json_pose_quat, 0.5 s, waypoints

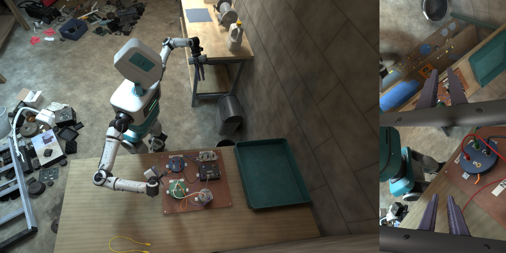R 332 -343 158, -33 57 -75, 75 -32 -57, 20. L 354 365 320, 45 -36 -82, 89 18 41, 20. Base. Camera 637 -676 1411, -16 49 -86, 92 39 6
{"right": {"position": [0.332, -0.343, 0.158], "rotation": [0.350, -0.813, -0.466, 0.004], "gripper": 0.020}, "left": {"position": [0.354, 0.365, 0.320], "rotation": [0.301, 0.642, 0.705, 0.017], "gripper": 0.020}, "base": [0.000, 0.000, 0.000]}

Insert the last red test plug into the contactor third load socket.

{"right": {"position": [0.321, -0.361, 0.142], "rotation": [0.192, -0.818, -0.486, 0.239]}, "left": {"rotation": [0.301, 0.642, 0.705, 0.016]}}
